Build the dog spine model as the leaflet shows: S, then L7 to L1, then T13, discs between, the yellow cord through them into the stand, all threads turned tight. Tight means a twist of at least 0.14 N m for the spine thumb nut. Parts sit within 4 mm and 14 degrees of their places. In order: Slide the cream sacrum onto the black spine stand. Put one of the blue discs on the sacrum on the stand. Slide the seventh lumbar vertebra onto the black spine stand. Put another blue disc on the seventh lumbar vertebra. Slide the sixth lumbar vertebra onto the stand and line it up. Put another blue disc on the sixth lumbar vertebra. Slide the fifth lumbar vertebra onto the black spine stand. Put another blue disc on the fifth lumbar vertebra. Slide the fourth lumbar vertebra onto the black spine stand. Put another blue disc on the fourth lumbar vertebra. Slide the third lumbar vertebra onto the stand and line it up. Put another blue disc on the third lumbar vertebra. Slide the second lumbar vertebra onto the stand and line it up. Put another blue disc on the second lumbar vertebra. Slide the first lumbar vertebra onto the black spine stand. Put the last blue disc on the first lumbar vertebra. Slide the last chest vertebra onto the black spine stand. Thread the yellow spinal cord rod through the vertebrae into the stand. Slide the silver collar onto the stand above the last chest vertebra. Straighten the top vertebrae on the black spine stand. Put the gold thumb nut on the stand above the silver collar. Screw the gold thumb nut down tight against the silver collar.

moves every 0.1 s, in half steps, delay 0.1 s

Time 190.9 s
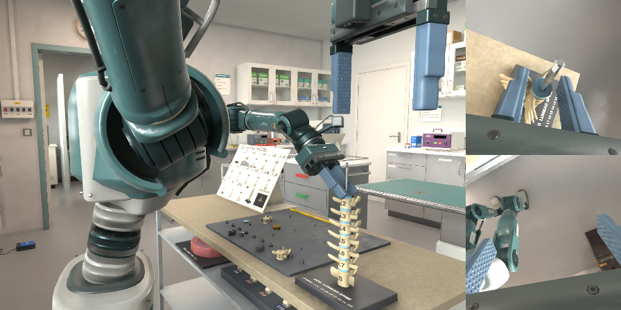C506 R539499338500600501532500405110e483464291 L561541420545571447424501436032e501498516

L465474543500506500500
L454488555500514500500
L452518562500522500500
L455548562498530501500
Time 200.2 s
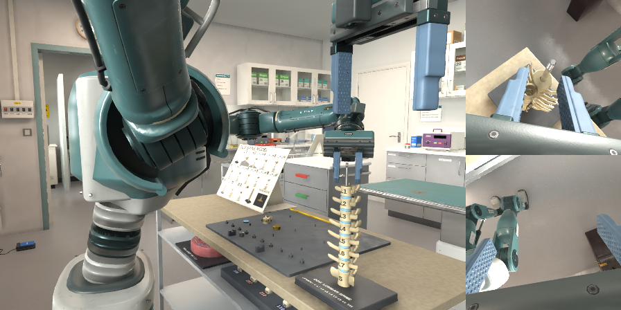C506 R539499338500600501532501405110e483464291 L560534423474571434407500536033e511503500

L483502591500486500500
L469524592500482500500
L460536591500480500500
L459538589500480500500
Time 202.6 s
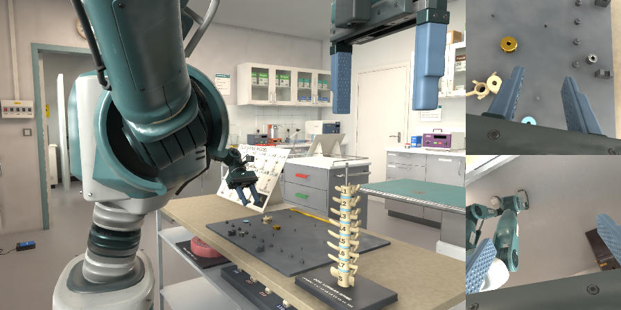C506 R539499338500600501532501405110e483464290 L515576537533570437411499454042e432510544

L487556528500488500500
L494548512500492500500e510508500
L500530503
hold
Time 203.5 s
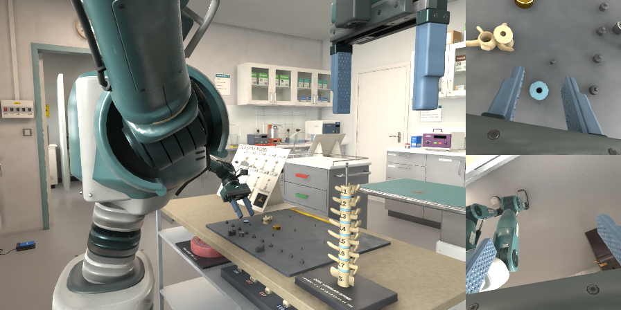C506 R539499338500600501532500405110e483464291 L511589544538571440416499445040e434513544

L502520499
L500510500500500500497
hold
L500502500500500500497
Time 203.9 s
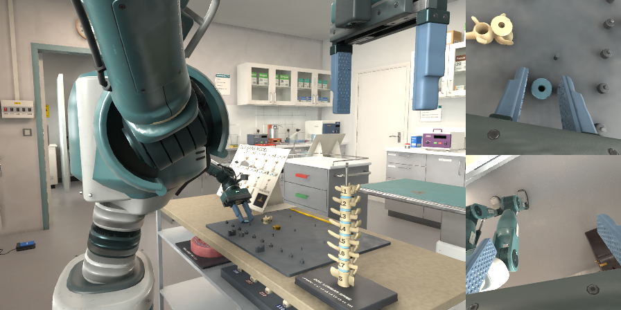C506 R539499338500600501532500405110e483464291 L512594544538570440416499446034e436515543

hold
L500502500501500502497
hold
L500502500500500500497
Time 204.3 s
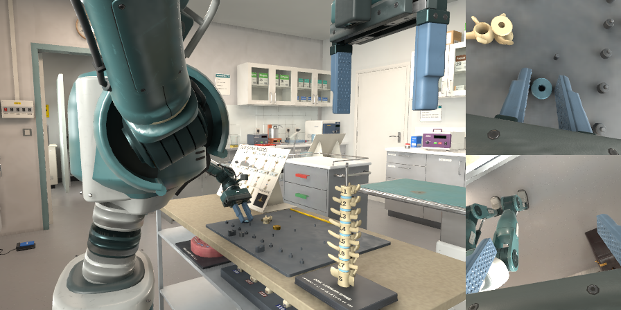C506 R539499338500600501532500405110e483464291 L512594544538571440416499446028e436515543

hold
L499502498500500500497
hold
L500502500500500500497
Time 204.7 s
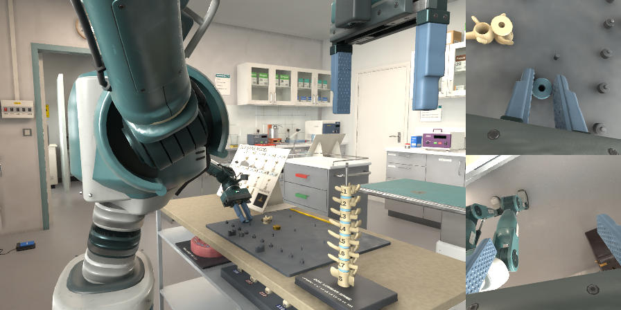C506 R539499338500600501532500405110e483465291 L512594544538571440416499446022e436515543

hold
L500502500500500500497
L500498500
L500480500500500500497
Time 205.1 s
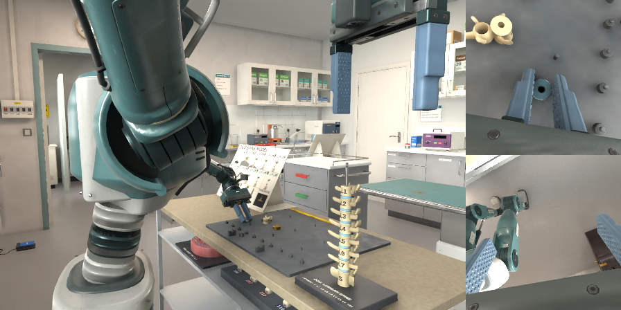C506 R539499338500600501532501405110e483464291 L511594544538570440416499446021e436515543

L502454499
L506432488
L510424471500502500500
L519424454500504500500
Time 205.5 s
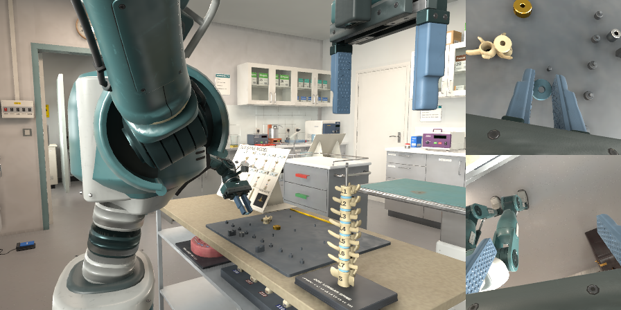C506 R539499338500600501532500405110e483464291 L512583542538571440416499446021e432511544

L525432439500504500497
L531438427500504500500
L530444419500506500500
L533448417
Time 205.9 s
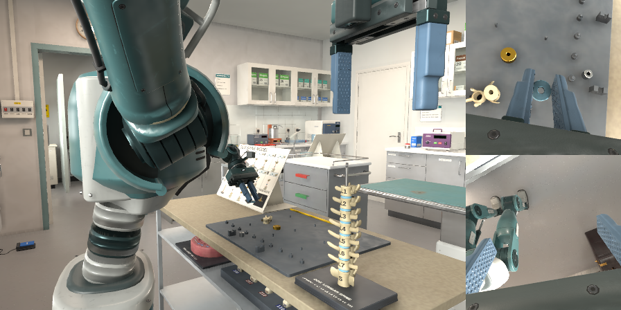C506 R539499338500600501532500405110e483464291 L517571531536571440415499448020e428507543

L534450414498504501500
L535448413498506501500
L535450413499506498500
L535452413499506498500e535496505
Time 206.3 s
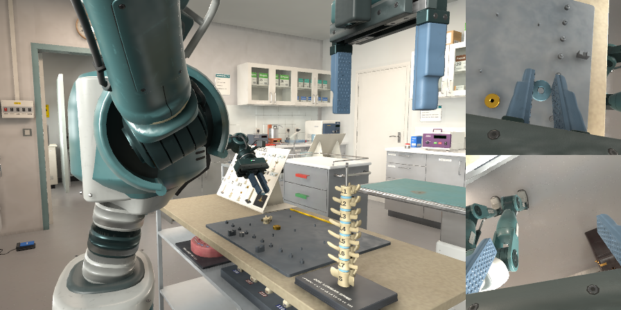C506 R539499338500600501532500405110e483464291 L524560513534571439413499451020e431507544

L535450413500506500500
L536448414500504500500
L534450414500504500500
L534450414499506498500
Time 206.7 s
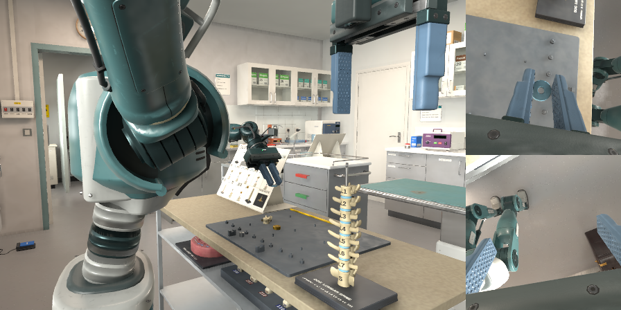C506 R539499338500600501532500405110e483465291 L531549495532572438411499454020e440506544

L534452414
L535450413500504500500
L534450411500506500500
L535450413500506500500e579480483
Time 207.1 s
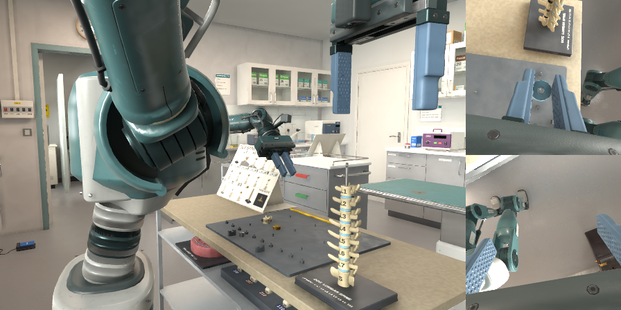C506 R539499338500600501532500405110e483465291 L539537474530572437409500458020e454506543

L535450416500504500500e581476479
L534452414499504498500e579474470
L534454411499506498500e578472466
L536454410500506500500e581474458
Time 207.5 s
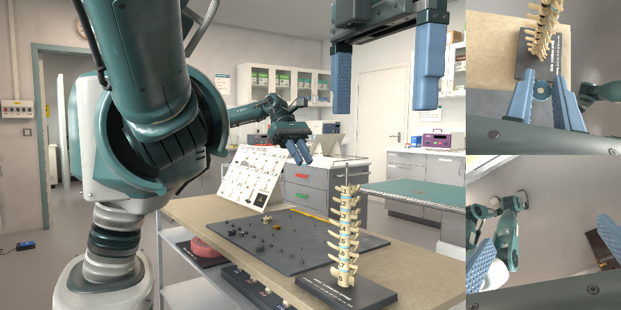C506 R539499338500600501532500405110e483464290 L546527455527572436408500461020e471501538

L536458410500504500500e578476453
L537468409500504500500e576478447
L537478412499504498500e567480446
L529490428499504498500e551486454
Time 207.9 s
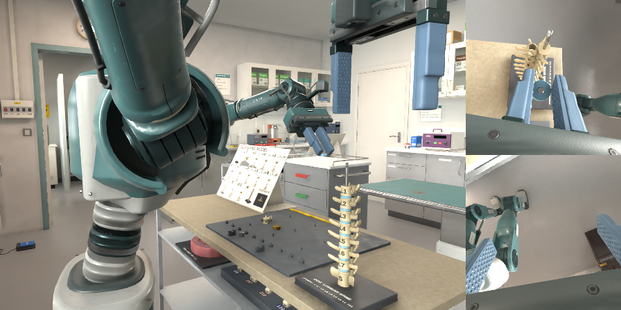C506 R539498338500600501532500405110e483464290 L554519436525572435407500464020e488496528

L520500451
L511502476
hold
hold
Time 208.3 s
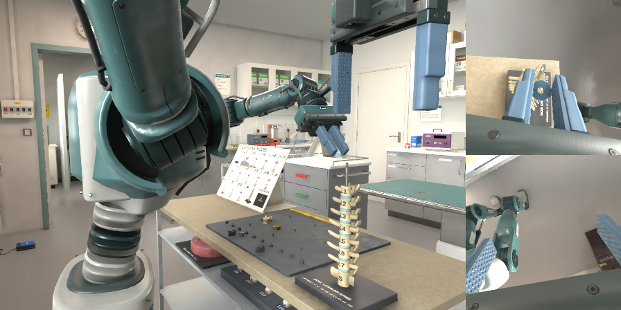C506 R539499338500600501532500405110e483464290 L558519427524571434406500466020e497493520

L498500501
L500500497
L506500482
L514502466
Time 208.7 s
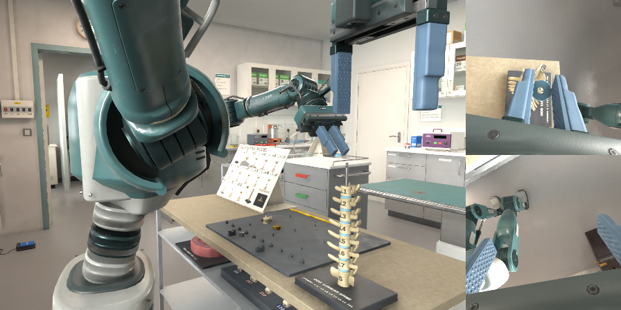C506 R539499338500600501532500405110e483464290 L558519427524571434406500465020e497493520

L516504462
L512506467
L506510482
L501514494
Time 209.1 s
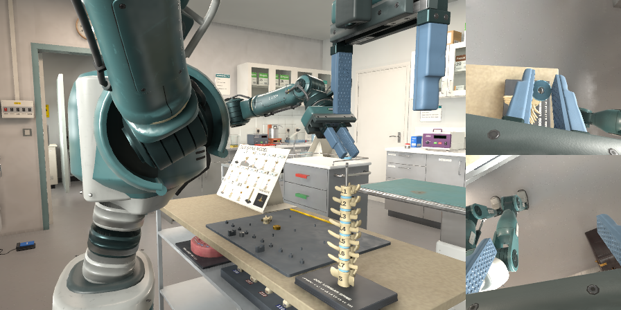C506 R539499338500600501532500405110e483464290 L561520419524571434406500466020e501493515

L500516500
L500514500
L500510500
L500504500
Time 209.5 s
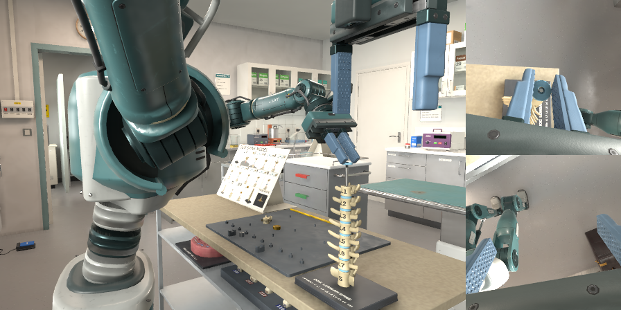C506 R539499338500600501532500405110e483464290 L561523419524571434406500466020e502494515

hold
hold
L500516500
L500534500
L500546500
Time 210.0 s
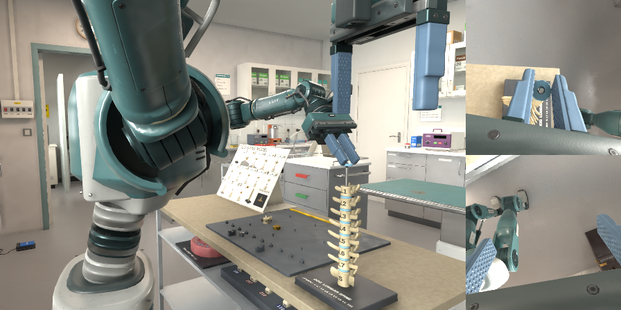C506 R539499338500600501532500405110e483464290 L561523419524571434406500465020e502495515

L500546500
L500538500
L500524500
L500510500
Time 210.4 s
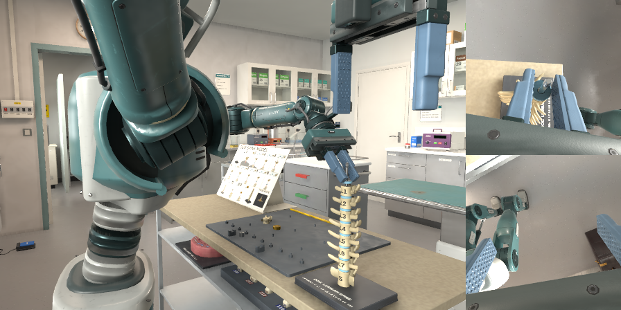C506 R539499338500600501532500405110e483464290 L561533419524571434406500466020e501500515

hold
hold
L500504500501500502512
hold
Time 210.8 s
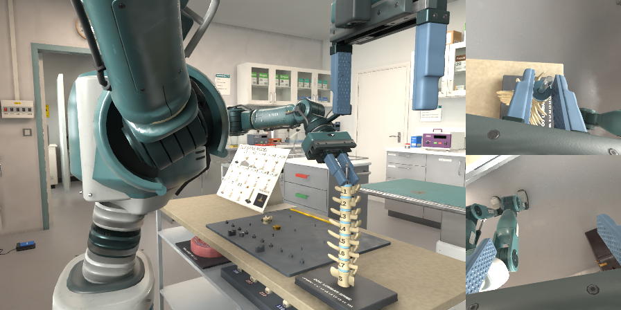C506 R539499338500600501532500405110e483464290 L560534419525571434406500466020e501500515

L500502500
hold
L501496504
L494484518
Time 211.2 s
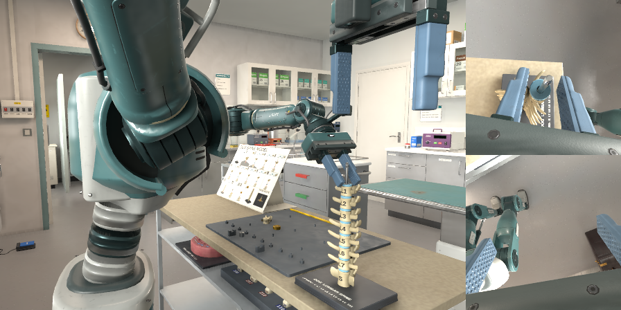C506 R539499338500600501532500405110e483464290 L560535419524572434406500466032e502500515

L488470536499500498509
L481468559
L474480580500502500506
L473502591e438510557
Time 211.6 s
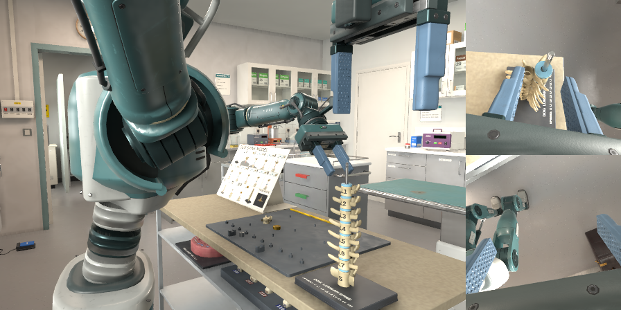C506 R539499338500600501532501405110e483464290 L558530426525571434406500465041e497499521

L474524595e436518554
L475538597501502502500e434524548
L475544597501504502500e433526544
L475542597
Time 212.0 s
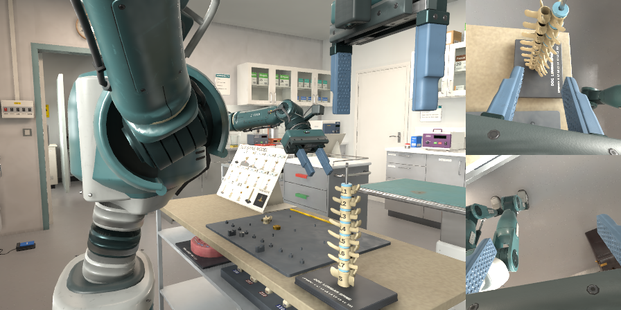C506 R539499338500600501532501405110e483465290 L552535449523571434406500467043e483503532

L476542598
L476540598500502500500
L475542597
L476542598500502500500
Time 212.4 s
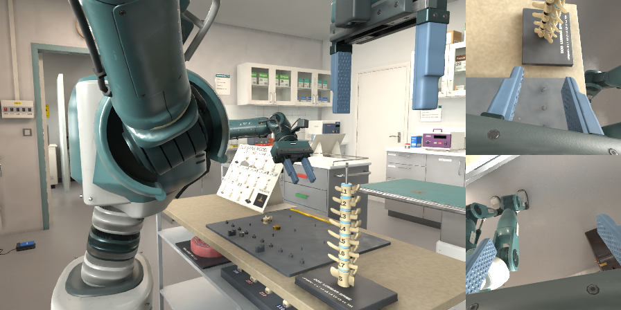C506 R539498338500600501532501405110e483465291 L547543470522571433405500468043e469508539

L475544600e449506513
L475542597501502502500
L475542597501502502500
L476544598500502500500
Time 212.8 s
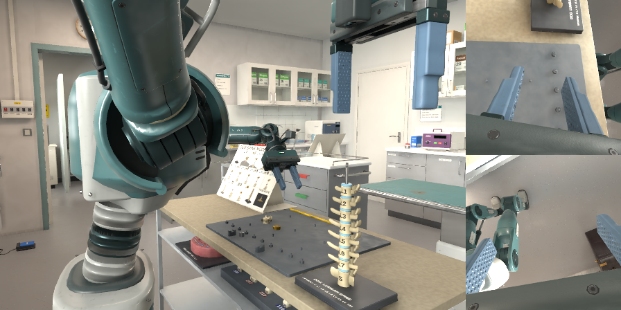C506 R539498338500600501532500405110e483464290 L542551488521571433405500470043e457510542

L475544600500502500500
L475542597
L476542598501502502500
L477542596500504500500
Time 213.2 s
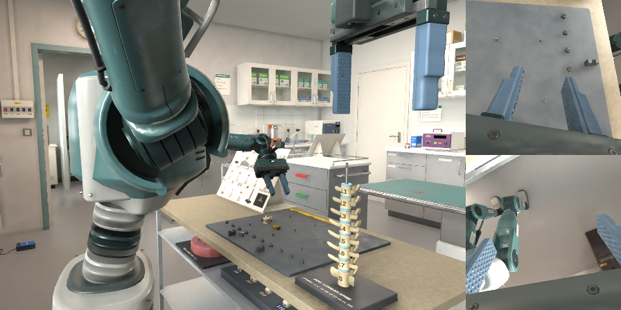C506 R539499338500600501532501405110e483465290 L536561511520571432404499471043e451512543

L477546593
L478546587
L480550580501502502500
L483556568e527514492
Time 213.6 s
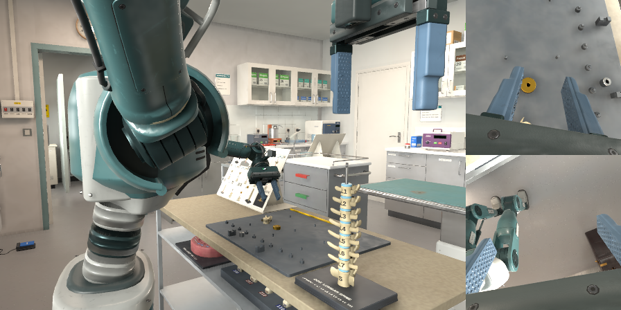C506 R539499338500600501532501405110e483465290 L532571531519570431404499473043e452515543

L487560551
L493556533
L497548512
L500528503
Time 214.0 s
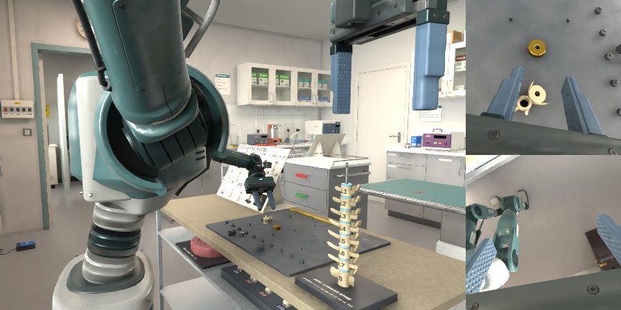C506 R539499338500600501532500405110e483465290 L529582540518570431404499474043e458520541

L500510500
hold
hold
L500512500500502500497
L500524500
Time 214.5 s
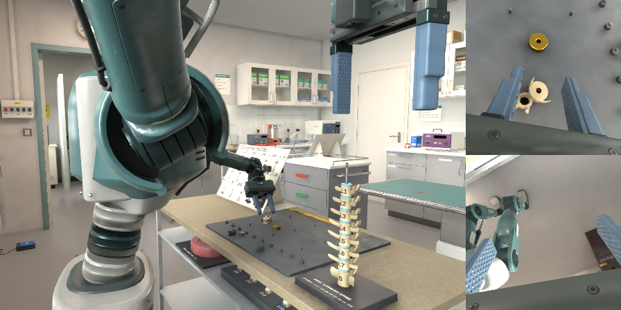C506 R539499338500600501532500405110e483465290 L529585540518571432404499474043e459521540

L500526500500500500497
L501518502500500500497
L501510502500500500497
L502504499500500500497
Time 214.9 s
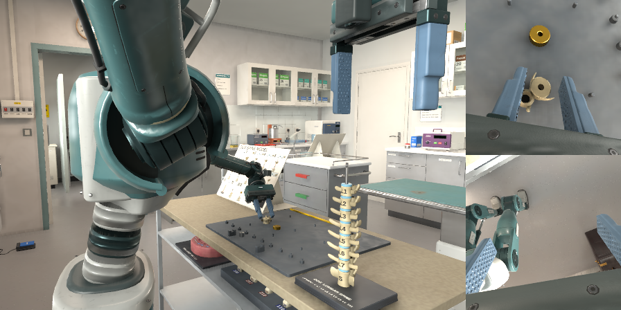C506 R539499338500600501532500405110e483465290 L529589541518570431403499474037e462524539

hold
L500500500500500500497
hold
L500500500500500500497
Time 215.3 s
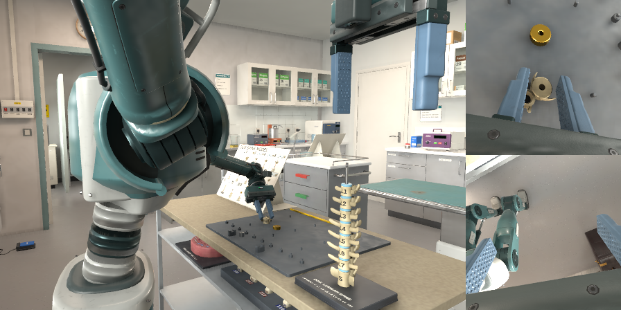C506 R539499338500600501532500405110e483465290 L529590540518570431403499474031e462524538

hold
L500500500500500500497
hold
L500500500500500500497
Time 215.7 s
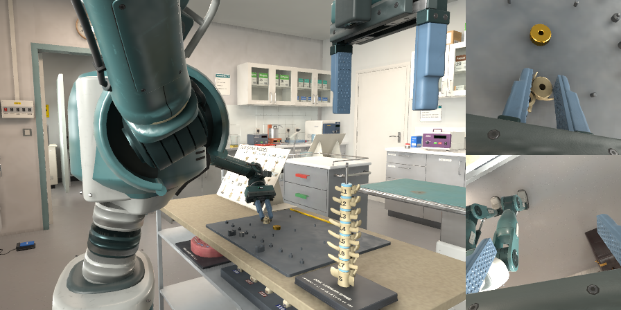C506 R539499338500600501532500405110e483465290 L529590540518570431403499474025e462524538

hold
L500500500500500500497
hold
L500496500500500500497
L500476500
L500452497500500500497
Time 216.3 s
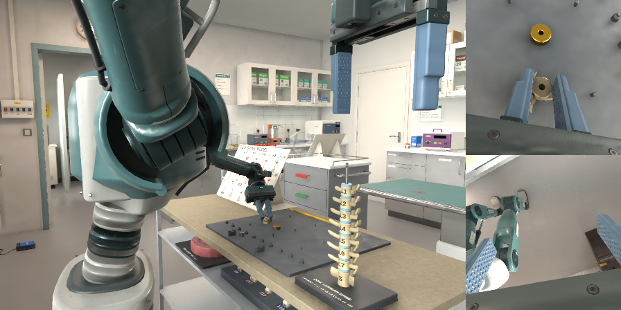C506 R539499338500600501532500405110e483465290 L529590540518570431403499474022e462524538

L503430485500502500500
L508418468500504500500
L513420449500508500500
L516428433500510500500
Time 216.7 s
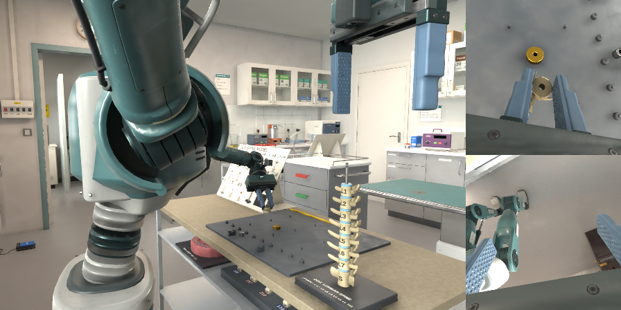C506 R539499338500600501532500405110e483465290 L530576537517571431403499475022e457518541

L520436420500510500500
L522438413500512500500
L523442410499512498500e511478501
L524444409497512500500e522480498
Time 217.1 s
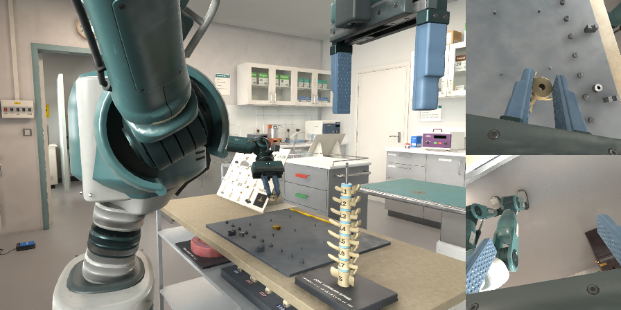C506 R539499338500600501532500405110e483464290 L534562521512571431401499483022e455514542

L524444409498512501500
L523444407500514500500
L523444407500512500500
L523446407500512500500
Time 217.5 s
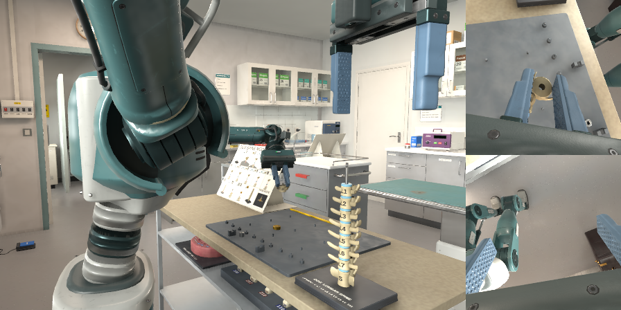C506 R539499338500600501532500405110e483464291 L538552505506571430400499491022e461510542

L523444407499512498500
L523444407497512500500
L523444407498512501500
L524446409500512500500e562478471
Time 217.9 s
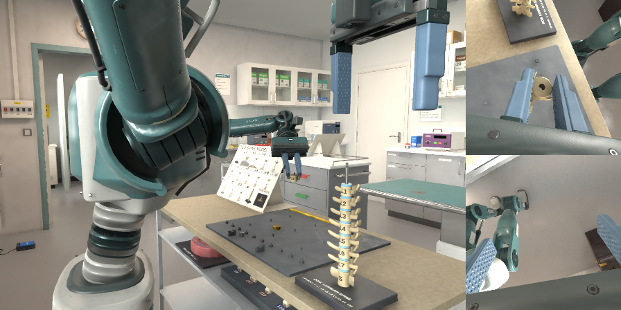C506 R539499338500600501532500405110e483464291 L544539482499571430400499501022e471508538

L523444407500512500500e565470466
L524446409500512500500
L524448409499512498500
L526448408499512498500
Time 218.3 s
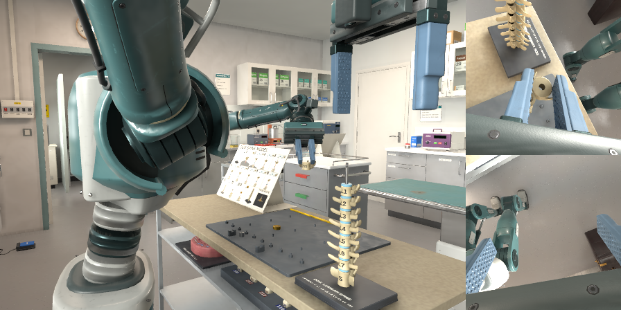C506 R539499338500600501532500405110e483464290 L549527463493572431400499510022e485502531

L527450406500512500500
L532456405500512500500
L539470408499512498500
L544482414499512498500
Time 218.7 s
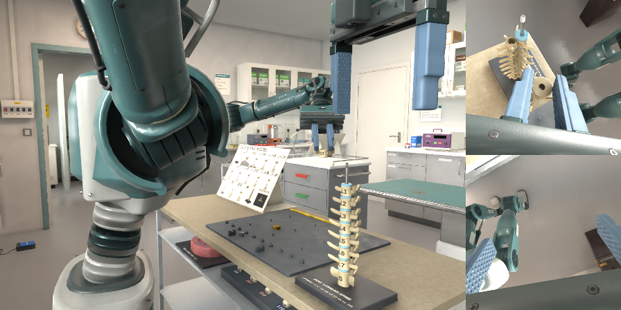C506 R539499338500600501532500405110e483464290 L554517443486572431402499519022e499497518

L539494430500510500500
L530500451500506500500
L517502476
hold
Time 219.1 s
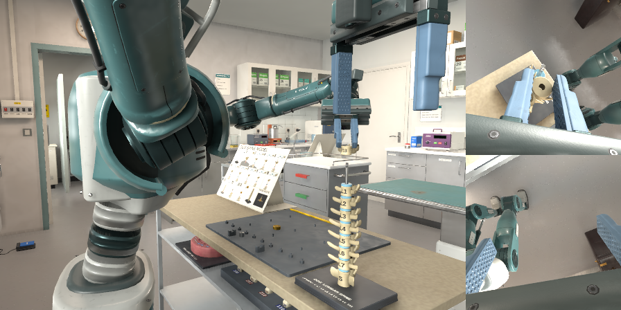C506 R539499338500600501532500405110e483464290 L562515428481571433403499526022e510495502

L501500502
hold
L497500497
L490500485500502500500
